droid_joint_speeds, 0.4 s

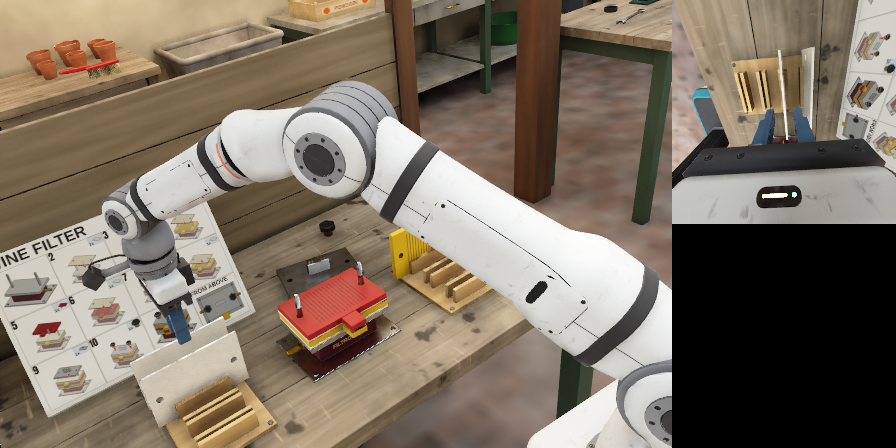R joints 58 52 65 0 63 -62, 427 -579 175, 0 0 -100, 8 -100 0, 26. Torso joints 565. Base. Camera 498 213 771, -37 -78 -52, -86 49 -14

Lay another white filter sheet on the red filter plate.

[0.00, 0.03, -0.01, 0.00, -0.01, 0.00, 0.76, 0.000, 0.000, 0.000, 0.000]
